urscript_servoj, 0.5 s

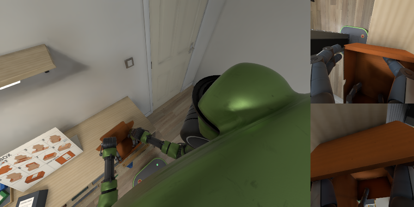R joints -23 -12 90 -8 -37 -140, 411 -47 822, -1 32 -95, -99 10 4, 67, tips 0 -44 146, 12 39 147, -12 41 146. L joints -26 -5 95 -18 -78 -152, 373 110 873, -36 16 -92, 93 8 -35, 96, tips 0 58 145, 12 -55 147, -12 -55 146. Torso joints 776. Base. Camera 84 -46 1771, 44 -36 -82, -64 -77 0
servoj([-0.3982, -0.2130, 1.5757, -0.1344, -0.6522, -2.4411]) # right
rq_move(120) # right
set_thumb([0.000, -0.044, 0.146]) # right
set_index([0.012, 0.039, 0.147]) # right
set_middle([-0.012, 0.041, 0.146]) # right
servoj([-0.4583, -0.0933, 1.6606, -0.3119, -1.3579, -2.6606]) # left
rq_move(61) # left
set_thumb([0.000, 0.058, 0.145]) # left
set_index([0.012, -0.055, 0.147]) # left
set_middle([-0.012, -0.055, 0.146]) # left
set_torso([0.776])
set_base([0.000, 0.000, 0.0000])

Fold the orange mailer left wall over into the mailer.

servoj([-0.3998, -0.2140, 1.5393, -0.1506, -0.6205, -2.4302]) # right
rq_move(123) # right
set_thumb([0.000, -0.043, 0.146]) # right
set_index([0.012, 0.039, 0.149]) # right
servoj([-0.4211, -0.0522, 1.6211, -0.3007, -1.3857, -2.6890]) # left
rq_move(118) # left
set_thumb([0.000, 0.038, 0.144]) # left
set_index([0.012, -0.040, 0.146]) # left
set_middle([-0.012, -0.039, 0.146]) # left
set_torso([0.775])
set_base([0.000, 0.000, -0.0002])
